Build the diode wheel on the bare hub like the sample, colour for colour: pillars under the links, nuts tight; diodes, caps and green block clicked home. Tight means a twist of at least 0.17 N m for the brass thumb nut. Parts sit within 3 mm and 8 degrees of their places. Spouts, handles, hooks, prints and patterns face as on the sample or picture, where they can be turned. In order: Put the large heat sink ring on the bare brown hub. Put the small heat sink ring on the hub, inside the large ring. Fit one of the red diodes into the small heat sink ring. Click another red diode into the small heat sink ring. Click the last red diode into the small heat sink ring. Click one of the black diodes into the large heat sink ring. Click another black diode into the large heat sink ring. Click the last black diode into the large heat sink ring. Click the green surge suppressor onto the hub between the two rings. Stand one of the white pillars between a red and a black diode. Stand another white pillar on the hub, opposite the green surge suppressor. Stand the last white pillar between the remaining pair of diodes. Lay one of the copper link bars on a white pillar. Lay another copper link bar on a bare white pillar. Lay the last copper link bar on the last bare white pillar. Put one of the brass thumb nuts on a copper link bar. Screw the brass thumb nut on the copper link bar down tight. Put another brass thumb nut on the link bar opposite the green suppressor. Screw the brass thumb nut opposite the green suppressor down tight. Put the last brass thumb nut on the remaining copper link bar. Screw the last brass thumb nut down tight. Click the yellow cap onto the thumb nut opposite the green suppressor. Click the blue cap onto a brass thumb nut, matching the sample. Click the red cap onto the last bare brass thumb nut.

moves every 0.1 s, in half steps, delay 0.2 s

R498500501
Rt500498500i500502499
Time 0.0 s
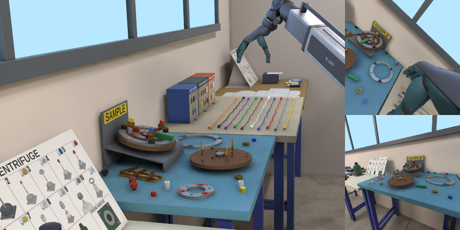C513 R577552723500600500404500528093t515490622i521603619m504605623r487605619l472601598e612514698

Rt500491498i500510495m500506497r500503499
Rt498482493i500516490m500514491r500511494l499506496
Rt499478487i500522483m500521486r500519488l498513490
Rt499482485i500517484m500518485r500523482l497519482
Rt500491491m500512490r500513489l497516482
Rt501496495i500504496m500507494r500505494
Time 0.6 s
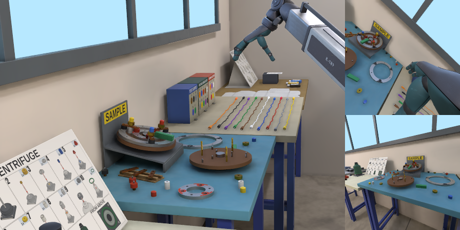C513 R578552723499600500404500528093t514469613i521624606m504623612r487621611l470611592e612514698

Rm500503497r500503496
Rm500499500r500501499l501499501
R494504500t501503502i500496504m500494505r500494505l502496505
R489508499t500507504i500493507m500491508r500490509l503494508
R480516498t500509507i500490509m500490509r500488510l502493508
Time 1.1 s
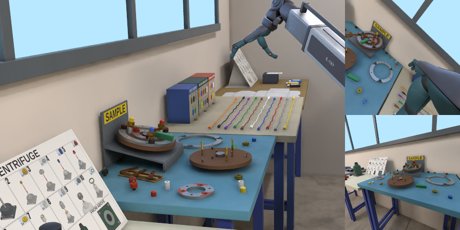C513 R577552723499600500404500528093t515463606i521630599m504631604r487631601l468623578e612514698

R472526499500498500500t500510508i500489508m500489508r500489509l502493508
R461538498500496500500t500511507i500489508m500489508r500489507l501492508
R451550497500496500500t500510505i500489507m500495504r500494503l501491508
R438560497502492499500t500509504i500495503m500495503r500496502l500496504
R427574494502488499500t500507502i500495503m500496502l500496503
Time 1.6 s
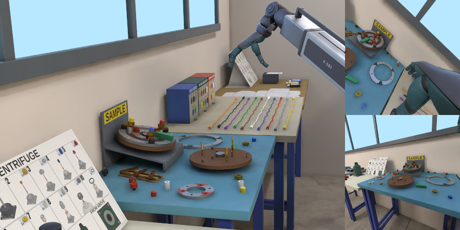C513 R570560722500600500403500526093t515477616i521615612m504614618r487613615l471611591e607519698

R420582494502482499500t500502501i500497501m500497501
R420584494502478499500t501519505i500487505m500491503r500499501
R420584494502472499500t500497499i500499501m500499501
R422584494504468499500t500497499
R423584496504466501500t500511501i500497501m500498501
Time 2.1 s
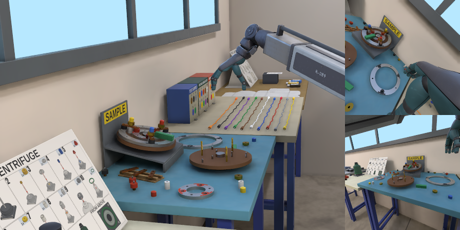C513 R553578721501600501401501513093t515488621i521606617m504608620r487611616l472606595e591535700

R425586495504462501500t500498499i500502499m500502499
R427588494504458499500m500502499
R431586495504458499500
R442578496503462501500
R454568496503468501500
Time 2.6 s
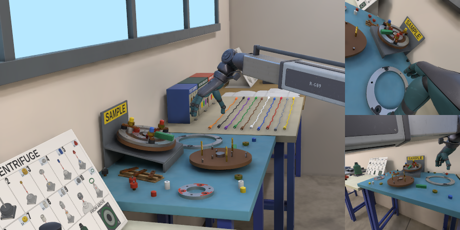C513 R530604719501600505403502474093t515487620i521607617m504609620r488610617l472606595e571555706

R470556497503478501500
R480544498503486501500
R491532499
R497522499500498500500
R500514500
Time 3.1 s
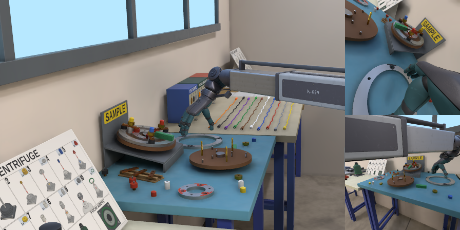C513 R521620719499600507412502453093t515486619i521608616m504610620r488610617l472606595e559569711

R498506501
R498502501
hold
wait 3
R500506500
R500514500
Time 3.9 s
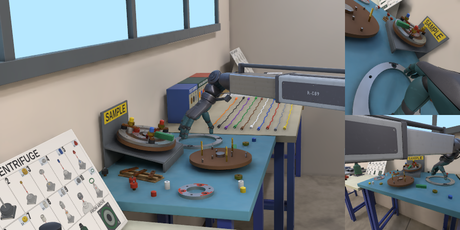C513 R521623719499600507412502453093t515486619i521608616m504610620r488610617l472606595e559572711

R501520502
R501524502
R500524500
R497520499
R498512501
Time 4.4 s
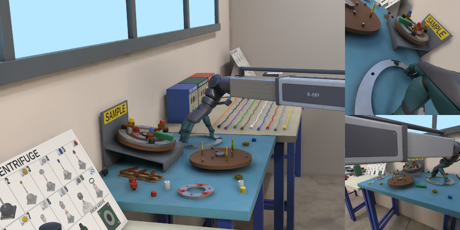C513 R521628719499600507412502453093t515486619i521608616m504610620r488610617l472606595e559576711

R498506501
R498506501
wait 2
R497508499t500496497i500505497m500504498r500504497l500504497
R497510499501500496500t500492496i500508495m500509495r500507495l500507494
R497512499502500493500t498489496i500510493m500513491r500510493l499509492
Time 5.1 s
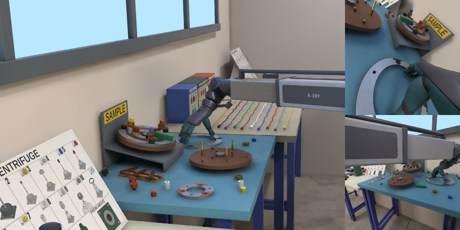C513 R521630719498600507412501453093t515485619i521608616m504610620r488610617l472606595e559578712

R496510499504500492500t499489494i500511492m500514489r500511492l499509491
R496508499506500492500t500488491i500510493m500514488r500511492l498508492
R496508499504500492500t501486487i500510493m500515489r499511492
R498506501503500495500t501482485i500510493m500515490r499514490
Rt502479483i500509493m500514491r498515489
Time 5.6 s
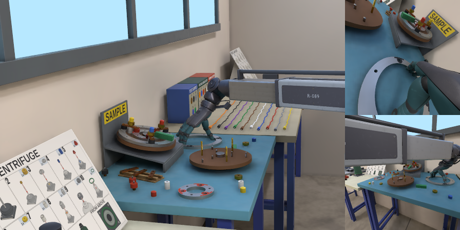C513 R521631719501600509412505453093t514482619i521618609m504620611r488616611l471617586e558579710

Rt503475481i500509493m500513492r498515489
R496502499t503471478i500509493m500513492r497515489
R496500499t504468475i500509493m500513493r497516488
R497496499t505465472m500514493r497517487
R498488501t506463469i500510492r497518486
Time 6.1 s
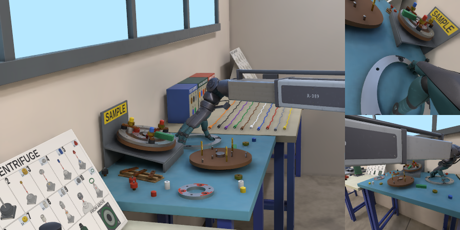C513 R521632719504599510412508453093t513487618i521622606m504625606r489621607l469620582e557578710

R498482501t507460466m500515493r496519485
R498476501t509459463i501511492r496519485
R500472500r495520484
R499474498t511458462i501512492m500515492r495521483
R499480498t513458460i502512491r495522482
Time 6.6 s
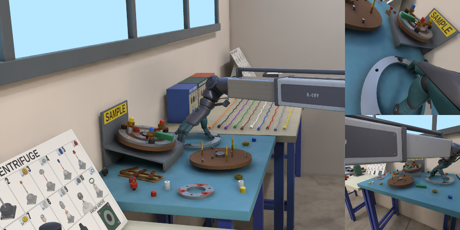C513 R521629719504599510412508453093t511487619i520622605m504625608r489622607l469620582e557576710

R498488501t514457460i502513491m500515491r494522481
R498492501t515457460m499515491r494523479
Ri502513490r494523478
Rm499515491r494523477
Ri503513490r493524476
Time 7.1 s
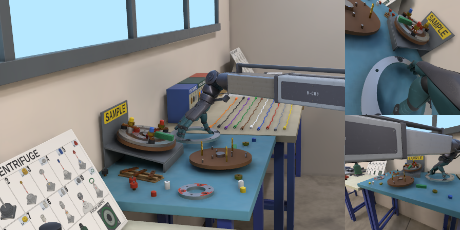C513 R521624719504599510412508453093t511488620i520623605m504626608r489623608l469620582e557572710

hold
Ri503513489r493525476
Rm500514491r492525475
Ri504513489
hold
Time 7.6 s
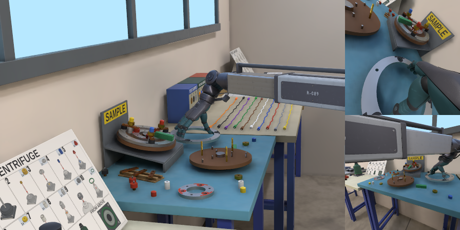C513 R521624719504599510412508453093t512489620i520624605m504627608r489624606l469620582e557572710

R500496500r492525474
R500488500m501513491r491525474e499488503
R500476500m501512491e498476501
R499462498t514455459i505513489e498462501
R499450498r491525473e498452501
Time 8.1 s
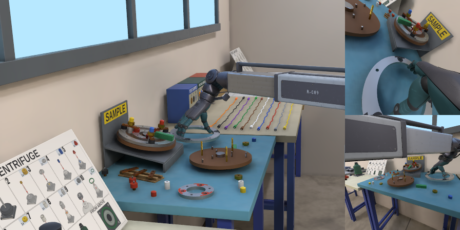C513 R521622719504599510412508453093t511490620i520625604m504628608r489624606l469620582e557571710

R498444501r490525473e498446501
R498448501m501511492e498450501
R500454500e498454501
R499456498e500456500
R499456498i506512489m501510493r489525473e498456501
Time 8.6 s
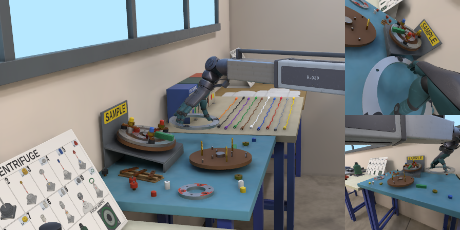C513 R521610719504599510412508453093t510490620i520625604m504628607r489625606l469620582e557559710

R498460501e498460501
R498470501t514454459m501510494e499468503
R500484500m501509494
Rr488525473
Ri506512490
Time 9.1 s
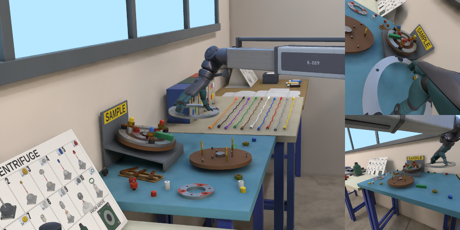C513 R521600719504599510412508453093t510490620i521625603m504628607r489625606l469620582e557548710

Rm502509495
Rm502508495
R497496499r487525473
R500496494500498500500i506512491
R502496487499496498500m502508496
R505498475499494498500t513454459i507512491m502507496
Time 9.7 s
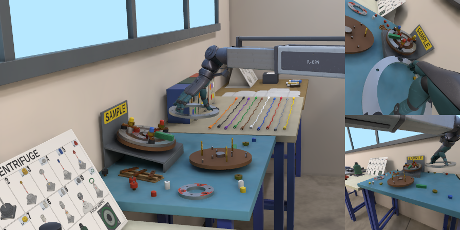C513 R521600719504599510412508453093t511490621i521625603m504628607r489625606l469620582e557548710

R507498464500492500500r486525473
R509498451498488501500m502507496
R512496439497486499500
R515498428497484499500m502506496
R518498419497480499500
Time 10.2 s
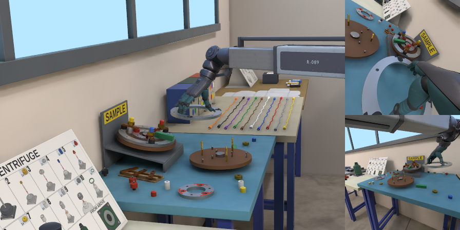C513 R523600711504599510416509447093t511490621i521625604m504628607r489624606l469620582e558547704

R518498414497478499500r485525472
R518498414497480499500t512455459i507513490m502506497
R518500412497480497500
R520500412497478497500
R518502414497478499500i508513489m502505497r485525473
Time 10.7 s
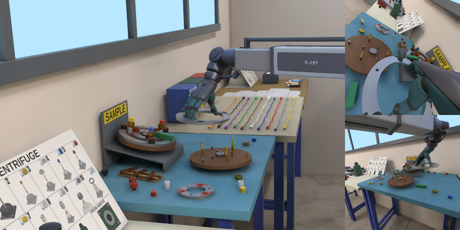C513 R528600689503599509427509432093t511490620i521625604m504628607r489624606l469620582e561547687

R518506414497480499500i508513488
R519512416497480497500r484524473
R517518417497480497500m503504497
R515524424497482497500
R514530432497484499500t514455459
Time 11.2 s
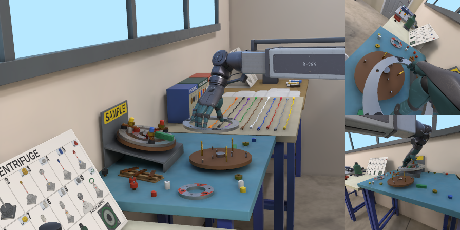C513 R534602665504600509442509419093t509490620i521625605m504628608r488625607l469620582e563549668

R511536448497486499500
R507538464497490499500i507514487
R504536480r486525473
R501530489498498501500m502505497
R499522496t514455460i507515488r487525472
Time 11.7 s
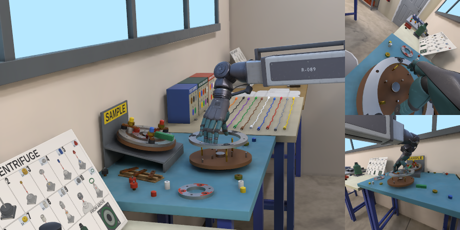C513 R538610649505600508454510412093t508489620i521624605m504627608r487624606l469620582e564557655

R500514500i507515488m501505498r488525472
R500508500
R498504501
Ri506515487r489526472
Rm501505497
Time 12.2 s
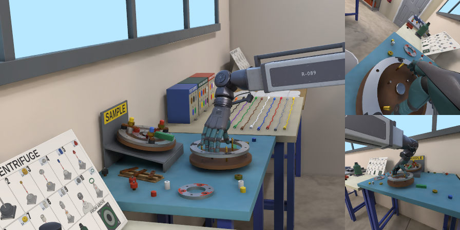C513 R538617647505600507455509411093t510489620i522624604m505627608r486624606l469620582e564562654

Ri506516486
Rm500505497r490526472
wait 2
R501500502499498498500r491526472
R503500501497498497500
R503500501i505517485
Rr492526473
Rm499504497
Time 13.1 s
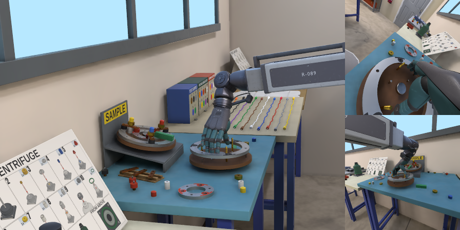C513 R538618647506600507456509411093t510489620i522624604m505627608r486624606l469620582e564562655

Rt513455459
Rt513455460i505517485r493526472
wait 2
R500500500m500504499r494525472
R502504499499502498500
R500506500m499503499
R498506501i504518484r494526473
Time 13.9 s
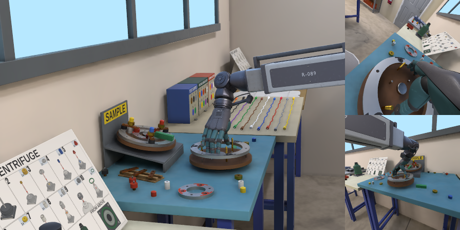C513 R539618647506600506456508410093t509490620i522624604m504627607r486624606l469620582e564563655

R498504501r495525474
R500502500i503518484
hold
R498500501
Ri503518483m500502499r496525474
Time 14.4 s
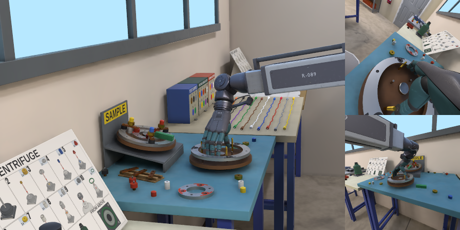C513 R539620647507600506455509411093t508490620i522625605m503628608r487625605l469620582e564564655

hold
hold
Ri502518482m501501499
Rr497525475
Ri502519482
hold
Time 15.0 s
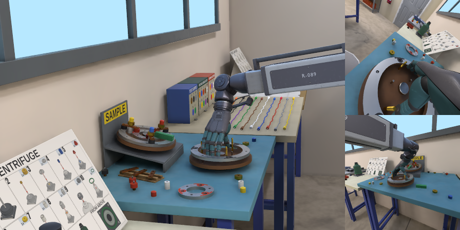C513 R539620647507600506455509411093t507490620i522624605m504628608r487625605l469620582e564564655

Rt513454460i501519482r497525473
Rt513454460r497525472
R500500500498502501500m500500499r497524472
R501500502t512454460m500499500r497524473
R501504502i500519481r498524474
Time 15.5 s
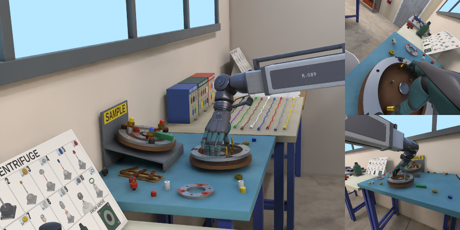C513 R539620647507600506455509411093t509490620i522625604m504628607r487625607l469620582e564564655

R500506500
R500506500m500500501
R500506500r498525474
R500506500r499525474
R500506500
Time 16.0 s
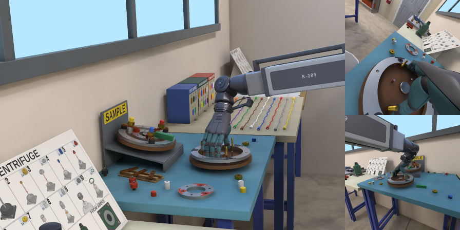C513 R539622647507600505455508411093t509490620i522624604m504627608r487624606l469620582e564565655

Ri500520481r499525473
R500500500i499520481r499526473
hold
Rr500525473
hold
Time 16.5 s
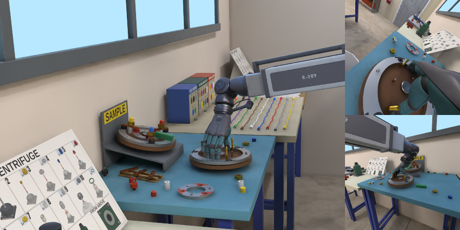C513 R539623647507600505455508411093t509490620i522625604m504627608r487625606l469620582e564567655

Ri499520480
hold
Rr499525473
hold
Ri500520479
Rt509465479i500509493m500497502r499515488l501498502
R495496497500502506500t507481493i500497503m500494505r500502500l502495505
R494494494500502513500t506486495i500491507m500491507r500496505l502493507
R493494492499502517500t505490495i500489508m500490507r499493506l501492508
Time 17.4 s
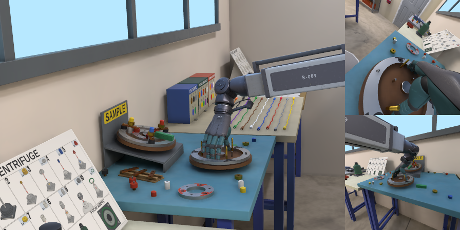C513 R539623647507600505455508411093t509490620i521625604m504627608r488625605l470620582e564567655

R494492494499500517500i500495504m500494504r499497503l501493507
R495490497499500511500t503496497i500495503m500495503r499497503l500499502
R497486497r499498501l500498502
R495478491t501501500
R490470482500496500500t500503501i500501500m500501500
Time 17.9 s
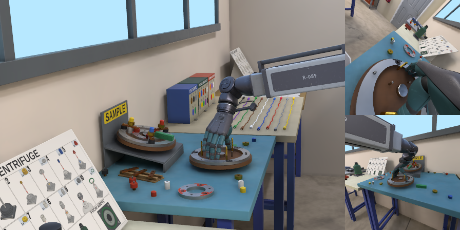C513 R537622645495600505455502411093t514480618i521614613m504615617r488616613l472610592e568566654

R484468463500490500500t500511504i500495502m500497501
R476472445498488501500t500501500i500500501m500500501r500501500
R466480423497484499500t500503501i500498501m500499501
R460488408497480499500t500497499i500502499m500501500
R458494402498478501500
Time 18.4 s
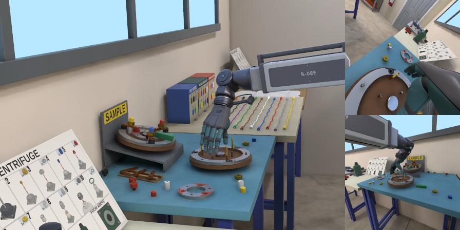C513 R535614638494600505459502409093t515485619i521610615m504612618r488613615l471609593e565560647

R459498400498478501500
R457500400497478499500
R457502400497478499500
R458506402496478501500
R458512404496478501500
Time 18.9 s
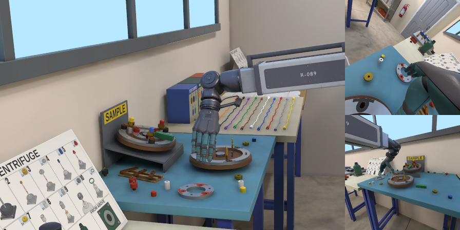C513 R523612610494600503479502402093t515483618i521611614m504613619r488614615l471609593e551559627

R465520419497482499500
R473526437497486499500
R481530460498490501500
R489530478
R495526491498498501500
